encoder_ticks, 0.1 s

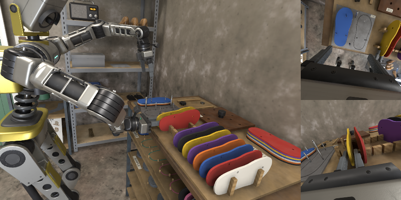R joints 73 35 -123 99 -35 -76 -51, 563 -156 49, 100 6 -2, 6 -100 -1, 20. L joints 116 15 -109 72 -72 81 -123, 550 69 241, 21 1 -98, 7 -100 0, 110. Torso joints 429. Base. Camera 249 -863 439, 31 88 -35, 95 -31 7
2875,2450,653,3175,1648,1179,1469,20,3373,2218,806,2862,1228,2970,644,110,429,0,0,2048

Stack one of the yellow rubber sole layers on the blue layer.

2875,2450,653,3175,1648,1180,1469,0,3373,2218,806,2862,1228,2970,644,110,429,0,0,2048
